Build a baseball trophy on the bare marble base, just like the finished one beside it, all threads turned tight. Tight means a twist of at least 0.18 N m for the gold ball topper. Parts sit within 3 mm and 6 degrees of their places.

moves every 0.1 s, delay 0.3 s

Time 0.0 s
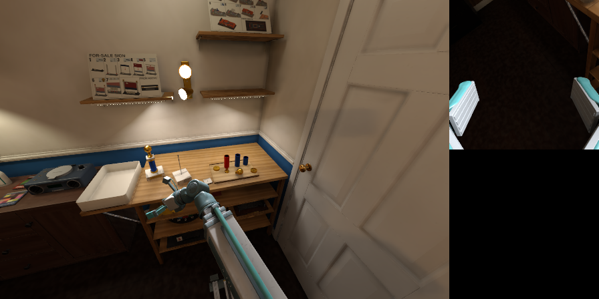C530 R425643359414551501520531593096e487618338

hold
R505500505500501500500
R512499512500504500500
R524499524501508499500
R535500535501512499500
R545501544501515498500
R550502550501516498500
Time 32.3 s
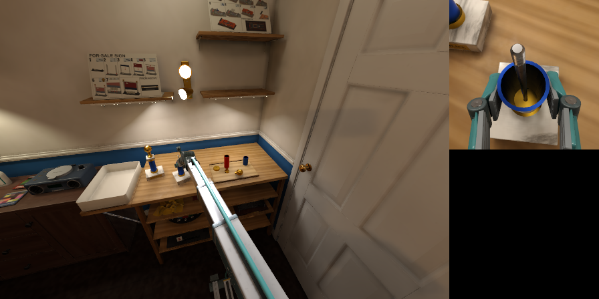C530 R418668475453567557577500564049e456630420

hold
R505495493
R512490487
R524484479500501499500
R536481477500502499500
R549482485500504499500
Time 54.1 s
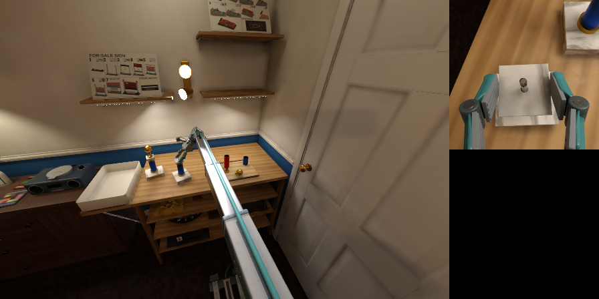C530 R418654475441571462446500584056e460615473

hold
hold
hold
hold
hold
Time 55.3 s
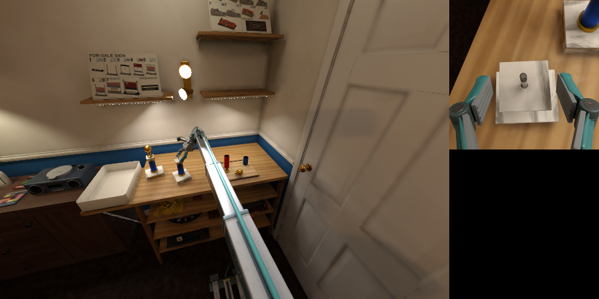C530 R420653476441571463447500585070e462614474

R543496511499524495500
R542500509499524495496
R540503507499525495500
R539505506500525495500
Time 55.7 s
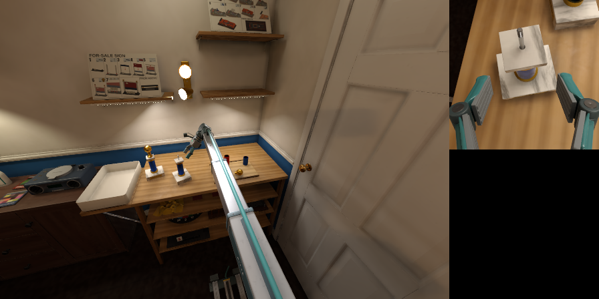C530 R433649482439574472462503592070e474609474

R537506505500525496500
R536506503500524496495
R536507503501525497500
R535508503501525498497
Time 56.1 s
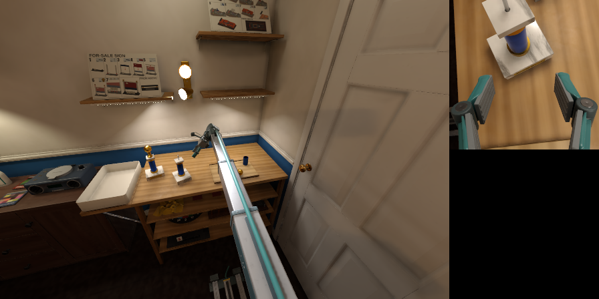C530 R446649485438577489489506599066e487608467

R534508502502525498500
R535509502501525499500
R535510502502525499500
R535510502502525499495
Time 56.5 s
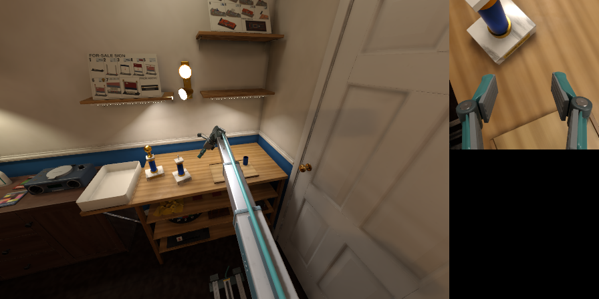C530 R458651486440580506517505598059e497609458

R534511502503524500500
R535511501503524500500
R537513501504525501500
R538513501504525501500
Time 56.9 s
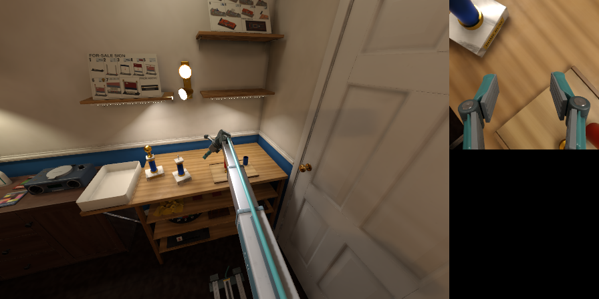C530 R469654486445580524544503590054e504612448

R538515501505525502500
R539517501505524502500
R541520502505524503500
R543523502505524503500
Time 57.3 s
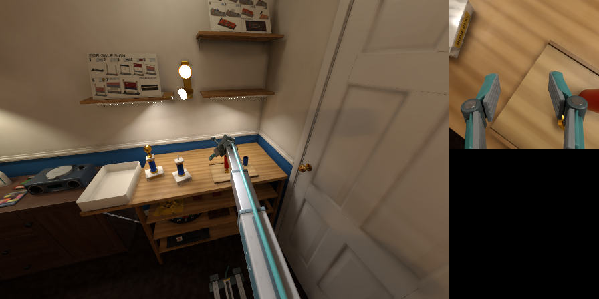C530 R481658487453578541567501574054e511616439

R543527503506523503500
R540530503505522503500
R532529503505517502500
R523525503503513501500
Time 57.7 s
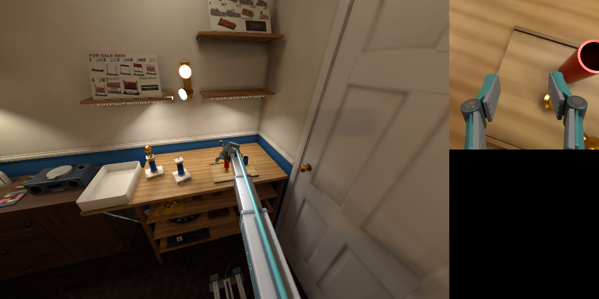C530 R494665487464574557584500554054e517624430

R513518502502508501500
R507511502
hold
hold
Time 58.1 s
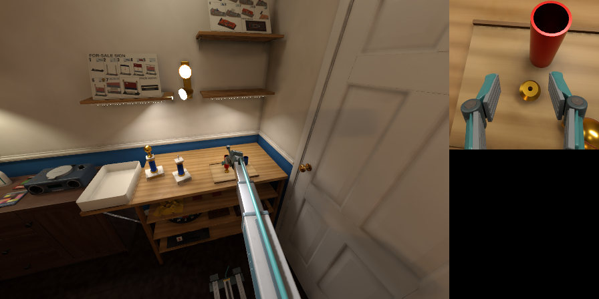C530 R505674488475570567594500535054e521634425

hold
hold
R498507501
R497516503
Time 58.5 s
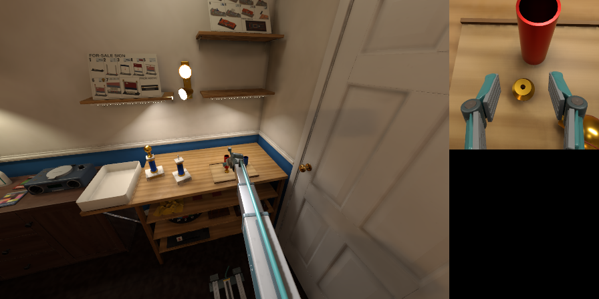C530 R507677489477570568595500531054e522637425

R496527504
R496533505
R497533503
R499528502
R500520500
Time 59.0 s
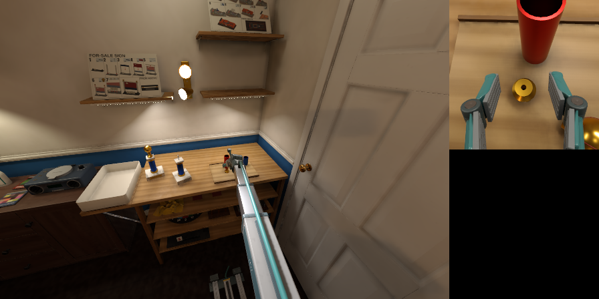C530 R506681490477570568595500531054e521640426

R500512500
R500506500
hold
hold
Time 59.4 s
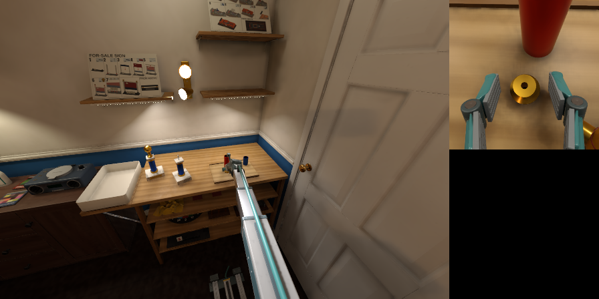C530 R506690490477570568595500531054e521649427

R500500500500500500460
R500500500500500500460
R500500500500500500460
hold
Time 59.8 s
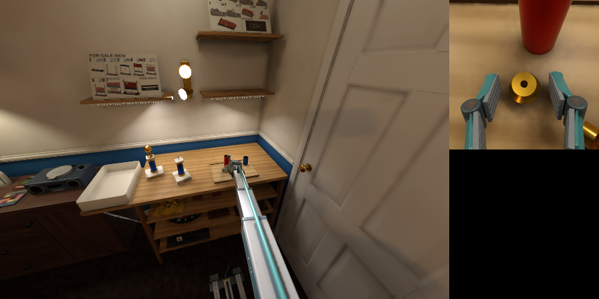C530 R506692490477570568595500531054e521650427

R500500500500500500460
R500500500500500500465
hold
hold
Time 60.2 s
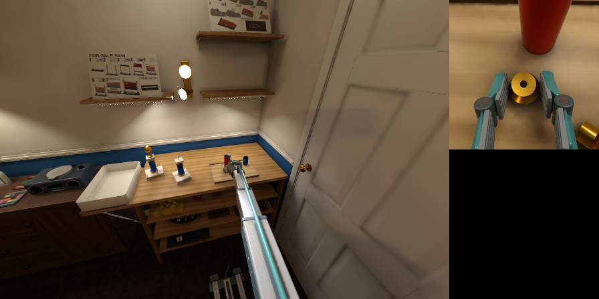C530 R506692490477570568595500531035e521650427

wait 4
R500490500
R499478499
R493461497500499500500
R486449494500498500500
R475443491500497500500
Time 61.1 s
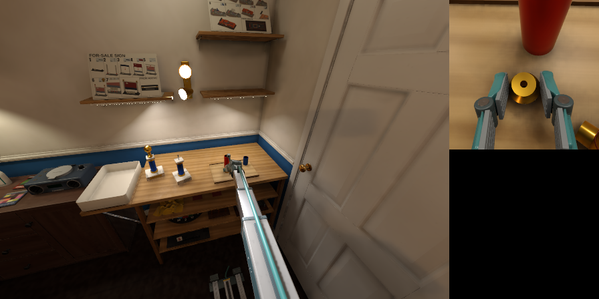C530 R506690490477570568595500531035e521649427

R467441488500496500500
R459443485500494500500
R454447483500493500500
R450451482500493500500
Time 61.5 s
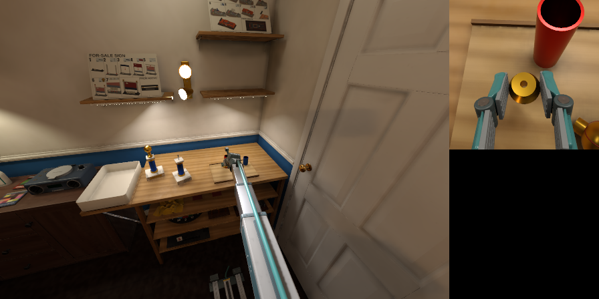C530 R501675488476570568594500533035e518637425

R446455481501493500500
R443459480501492500500
R441463479500492500500
R438466480500491501500
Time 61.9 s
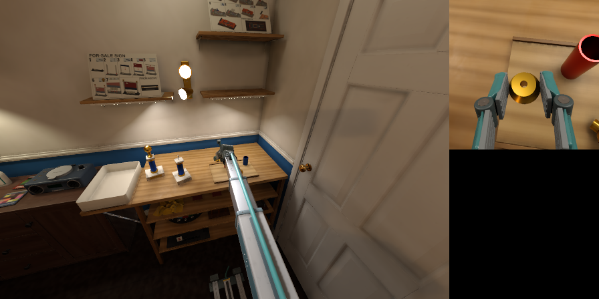C530 R486657483472570566592500540035e508621422

R437470480500491501500
R435474480500491501500
R433478481500491500500
R431483482500491500500
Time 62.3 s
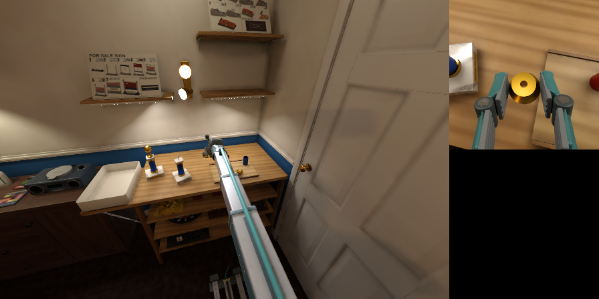C530 R467645476466570563588500548035e494610417

R431488485500491500500
R435494489500491500500
R442498493500492500500
R455500497
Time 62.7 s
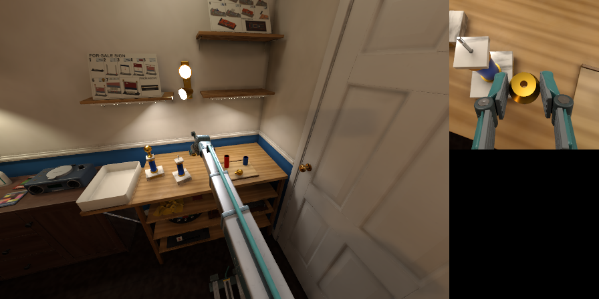C530 R445638470460570559583500556035e479604414

R469501500500497501500
R482501501500498501500
R491501501
hold
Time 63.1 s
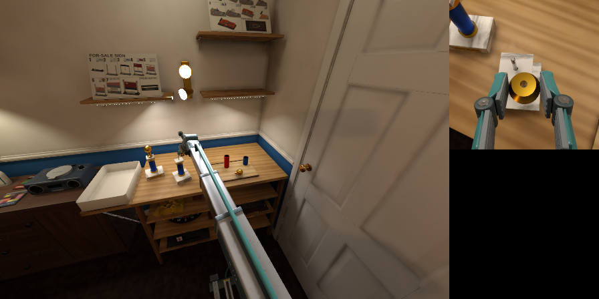C530 R427637468455570556578499563035e464602414

hold
hold
hold
R497500503
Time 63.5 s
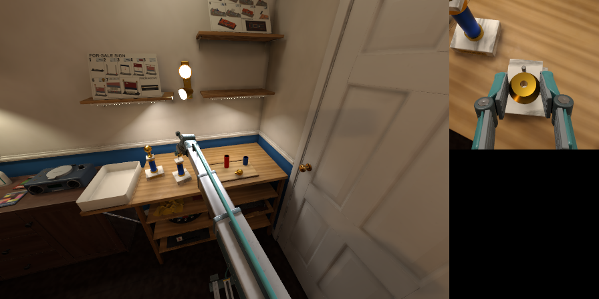C530 R423638468454569555577500564035e460603415

R495501506
R492501510
R490502512
R489502512
R491503511
R493504508
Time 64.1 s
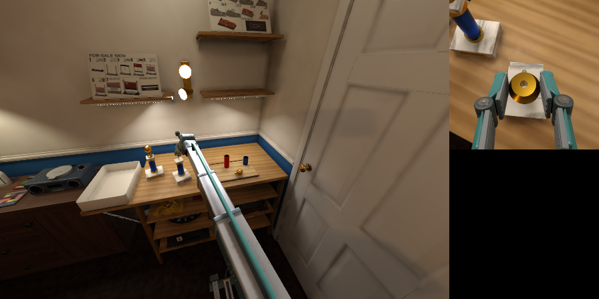C530 R422638470454569555577500564035e459603416

R496504505
R498505502
R499505501
R500505500
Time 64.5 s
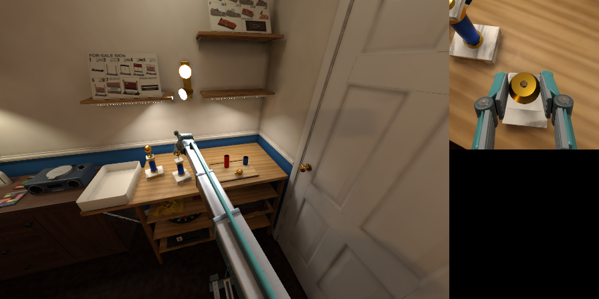C530 R419639474454569555577500564035e456603420

R500505500
hold
hold
hold
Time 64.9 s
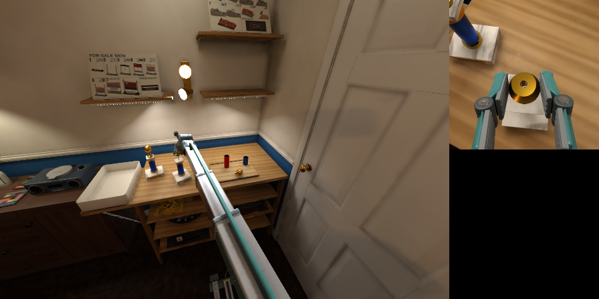C530 R418640474454569555577500564035e456605421

hold
R500508500
R500515500
R500521500
R500523500
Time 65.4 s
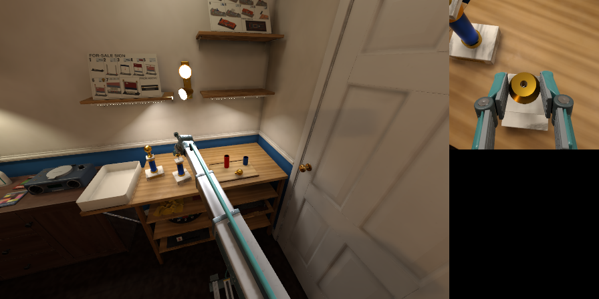C530 R418641474454569555577500564035e456606421

R501520500
R501515500
R500509500
hold
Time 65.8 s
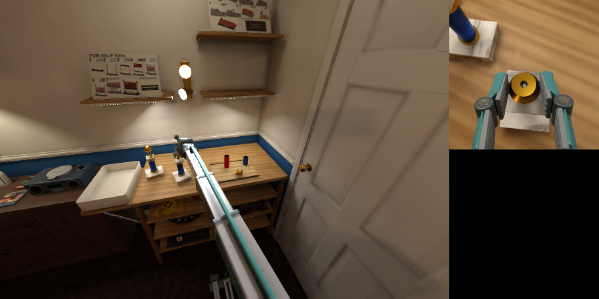C530 R418647474454569555577500564035e456611421

hold
hold
R500501500500500500515
hold
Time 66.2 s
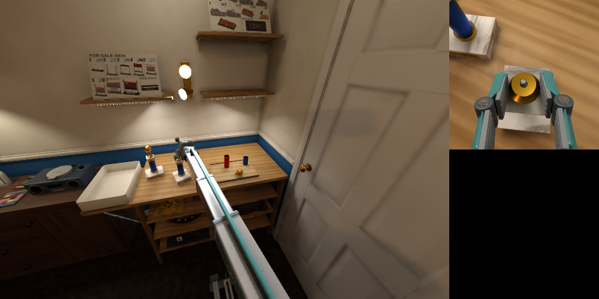C530 R418651474454569555577500564035e456614420

hold
hold
hold
hold
hold
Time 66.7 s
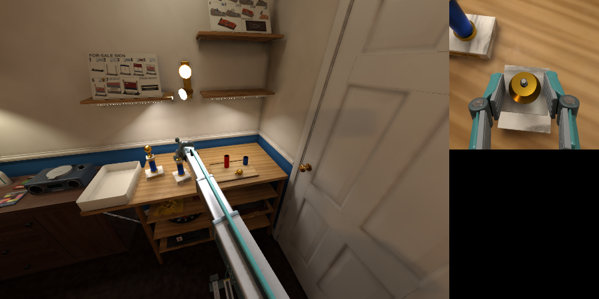C530 R418651474454569555577500564048e456614420

hold
R506494493
R514489485
R529485478499498500500
R543484475498497501500
R557489480498495502500
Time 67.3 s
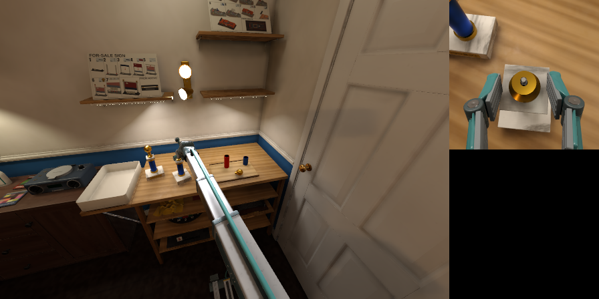C530 R419650473454569555577500564050e456614420

R566494488497495503503
R571501496497494504500
R572506502497493505507
R572510506497491506500
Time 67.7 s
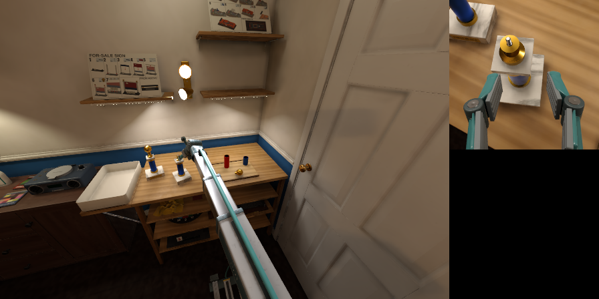C530 R433646466451570553575502566050e468610414

R572511508497490506505
R572512511497489507500
R571514512498488507505
R571516513499487508500
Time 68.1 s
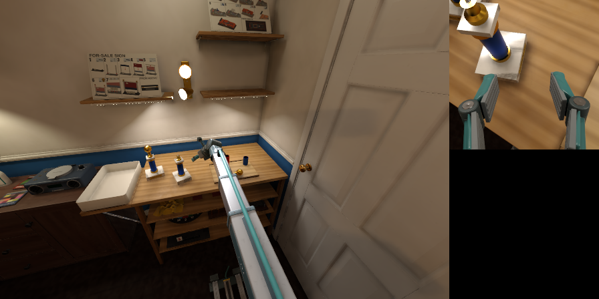C530 R457647467443568546569509572058e492611416

R570517514501487508505
R570517515502486508500
R569519515504486508500
R569521516505487508500
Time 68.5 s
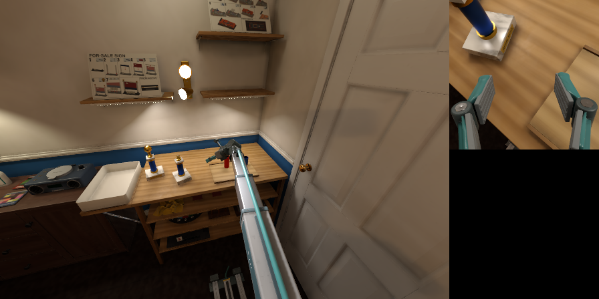C530 R480652470432564536557515581067e517617424

R569522516506488508500
R568525516506489507500
R566527516506490507500
R562531516506492506500
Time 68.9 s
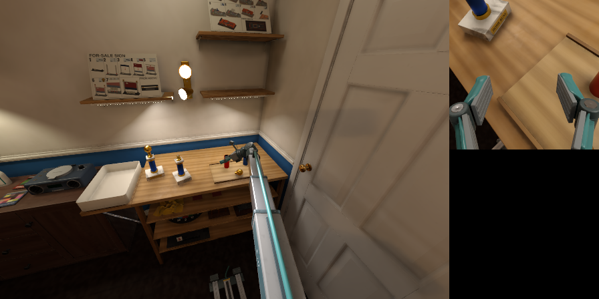C530 R502658475422556527543516589070e542626434

R556533514506494505500
R543532511504496504500
R528528507
R515519504501499502500
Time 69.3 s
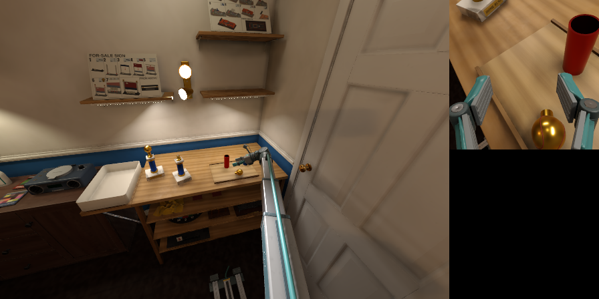C530 R524667480415548522532513594070e565638442

R507512502
hold
hold
hold
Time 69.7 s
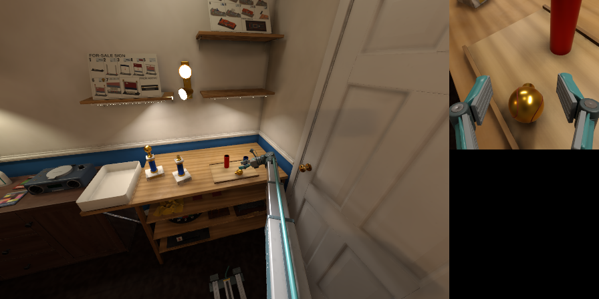C530 R533676483413544521529511595070e577648446

hold
R498504500500503500500
R497510499500506500500
R494520498500509500500
R493528497500510499500
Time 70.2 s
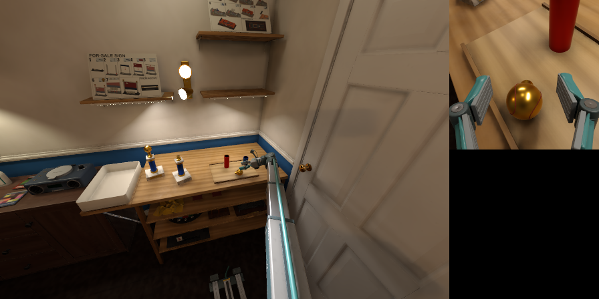C530 R533677483413544521529511595070e578650447

R494532497500508499500
R496530497
R498522498500502500500
R499514499
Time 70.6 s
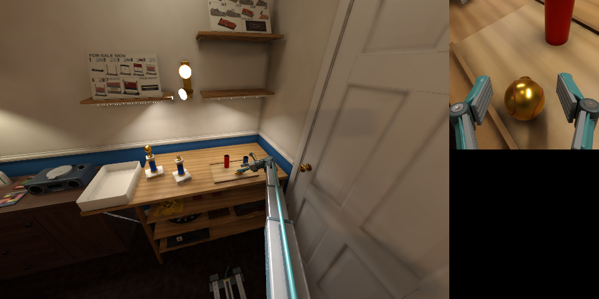C530 R532683482415544529537511592070e575654442

hold
R500502500
hold
R500500500500500500460
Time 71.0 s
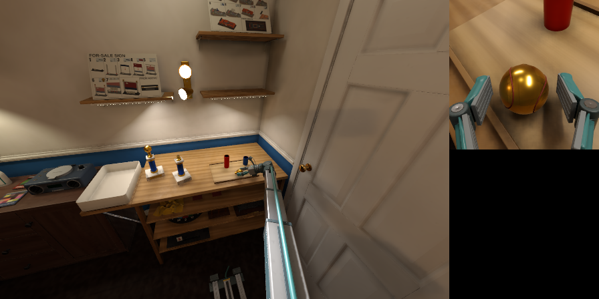C530 R531690482416544532540511591070e573661440

R500500500500500500460
R500500500500500500460
R500500500500500500460
R500500500500500500460
R500500500500500500460
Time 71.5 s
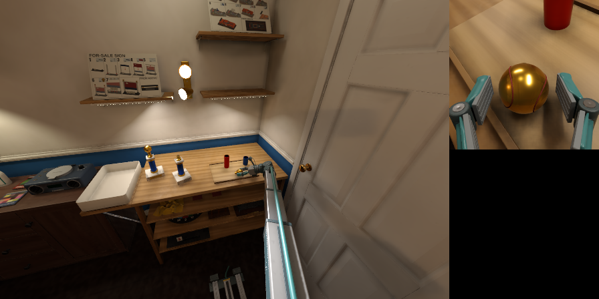C530 R531690482416544532540511591065e573661440

R500500500500500500490
R500500500500500500490
R500500500500500500490
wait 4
R500490500501500499500
R498478500504498497500
R490461500512491492500
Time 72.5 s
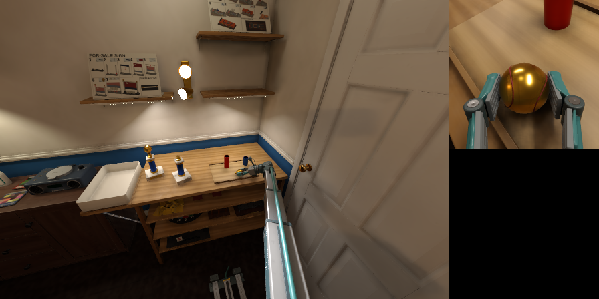C530 R531690482416544532540511591050e573661440

R480450498521484486500
R469446496529477481500
R460447494533472478500
R456452493534469477500
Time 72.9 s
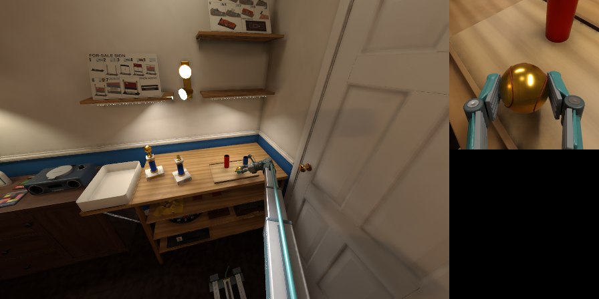C530 R529683482417546531536502593050e572656440

R454457493534467476500
R454462493533465477500
R454466493531464478500
R454469494530463479500
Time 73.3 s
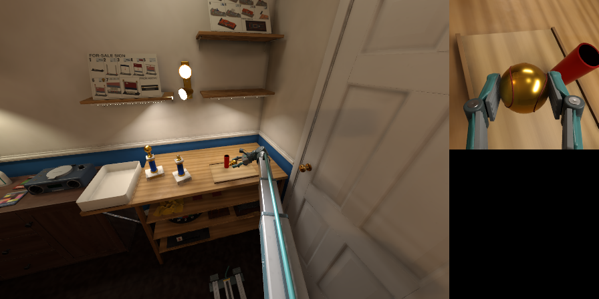C530 R517666480421557524502463593050e561636441

R455471494529463479500
R455473493528462480500
R456475493526461480500
R455476493525460480500
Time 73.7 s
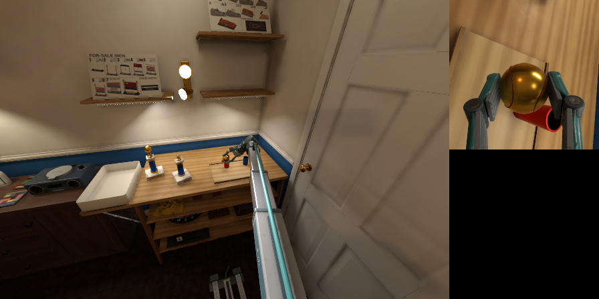C530 R502655478429569516456439566050e544620444

R455477494523459481500
R455478494522458482500
R455479494520458482500
R454480493519457483500
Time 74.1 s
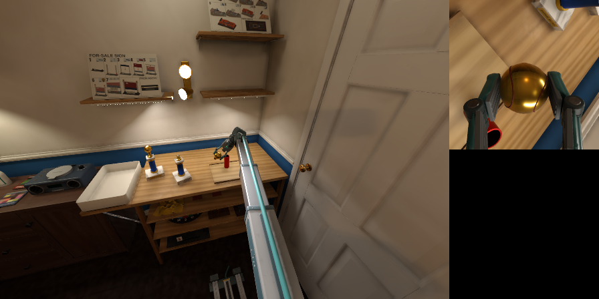C530 R487647476441580509422440520050e525606446

R452481493518456483500
R451482494516455483500
R449482494515454484500
R447484495513454484500
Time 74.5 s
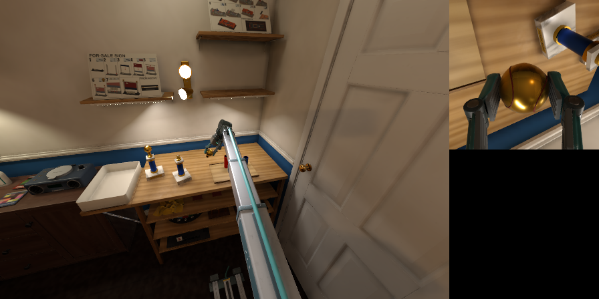C530 R473640474455589504415458468050e505595447

R444484494512453485500
R441485495510452485500
R438487496509451486500
R434490497507451486500
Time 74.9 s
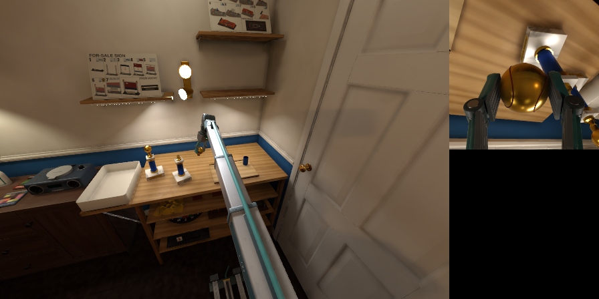C530 R456634472472596500438482424050e482587448

R431494499506452487500
R434500502504457489500
R441505506503464491500
R456508508502474494500
